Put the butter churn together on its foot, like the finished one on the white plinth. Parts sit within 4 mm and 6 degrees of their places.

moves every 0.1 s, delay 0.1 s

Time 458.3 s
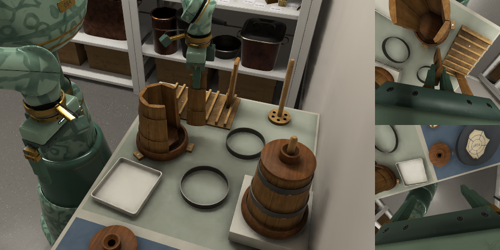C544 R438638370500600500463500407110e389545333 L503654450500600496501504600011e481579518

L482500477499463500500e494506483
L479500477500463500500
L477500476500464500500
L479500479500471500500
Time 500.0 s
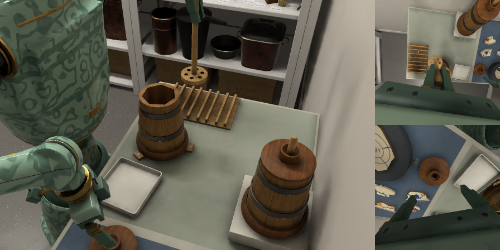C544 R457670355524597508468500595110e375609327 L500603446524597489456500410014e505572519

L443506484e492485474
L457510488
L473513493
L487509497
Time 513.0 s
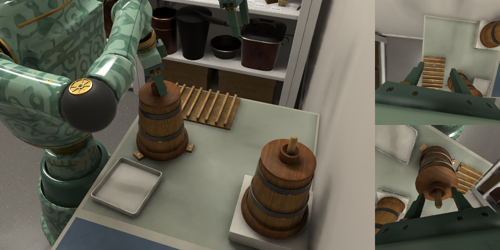C544 R482643443524597508467501595065e457596367 L536623474524596489456501410065e507599544

R512466493
R525472486
R539481477
R548488472e496498494
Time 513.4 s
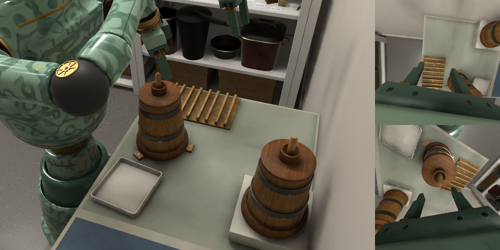C544 R489630439523597508467501594065e455589366 L536623474524596489456501410065e507599544

R553491469 Le501503498
R554492469
R553491469500500499500
R550491471
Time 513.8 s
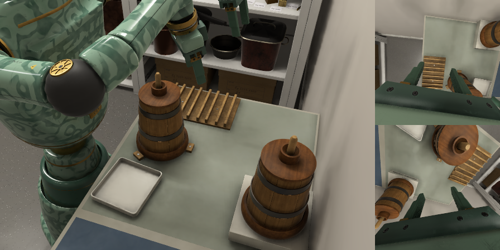C544 R511626426523597508467500594065e455588366 L536623474524596489456501410065e507599544

R540493477
R528495484
R514498492
R504499497
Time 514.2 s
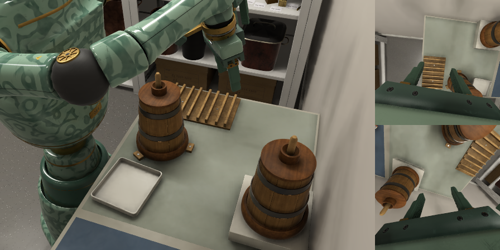C544 R526623417523597508467500594065e457586370 L536623474524596489456501410065e507599544

hold
hold
hold
hold
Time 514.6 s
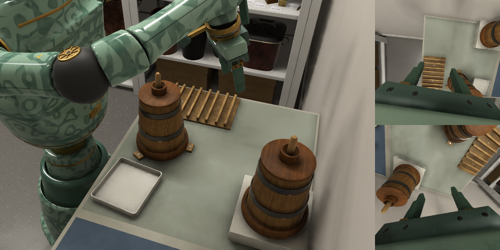C544 R526623417524597508467501594065e457586370 L536623474524596489456501410065e507599544

hold
hold
hold
hold
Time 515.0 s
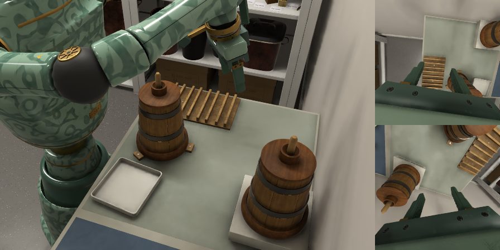C544 R526623417524597508467501594065e457586370 L536623474524596489456501410065e507599544

hold
hold
hold
hold
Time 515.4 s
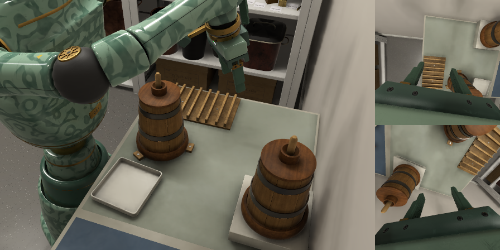C544 R526623417524597508467501594065e457586370 L536623474524596489456501410065e507599544

done
